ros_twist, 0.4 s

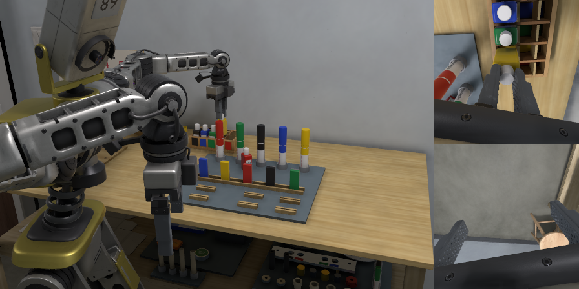R 301 -364 1127, 0 0 -100, 0 100 0, 110. L 327 648 962, 0 0 -100, 56 83 0, 18. Base. Camera 423 -987 1524, -7 92 -38, 100 6 -4

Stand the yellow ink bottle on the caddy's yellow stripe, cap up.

right_twist: {linear: {x: 0.000, y: 0.000, z: 0.000}, angular: {x: 0.00, y: 0.00, z: 0.00}}
right_gripper: {position: 0.110}
left_twist: {linear: {x: 0.001, y: 0.000, z: -0.030}, angular: {x: 0.00, y: 0.00, z: 0.00}}
left_gripper: {position: 0.010}
cmd_vel: {linear: {x: 0.000, y: 0.000}, angular: {z: 0.000}}
